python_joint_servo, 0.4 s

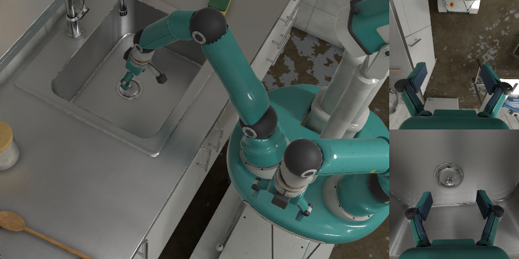R joints 96 10 114 4 24 -2, 20 -638 849, -3 -21 -98, 99 -11 0, 81. L joints -51 31 57 -13 108 48, 367 -47 1208, 0 0 -100, 0 100 0, 96. Torso joints 495. Camera 928 -65 2367, -48 -17 -86, -47 88 8
right.servo_j([1.671, 0.170, 1.997, 0.069, 0.410, -0.040])
right.gripper.move(0.081)
left.servo_j([-0.886, 0.537, 0.988, -0.231, 1.882, 0.846])
left.gripper.move(0.096)
torso.move(0.495)

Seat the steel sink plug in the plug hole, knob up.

right.servo_j([1.582, -0.082, 2.089, -0.034, 0.569, 0.127])
right.gripper.move(0.095)
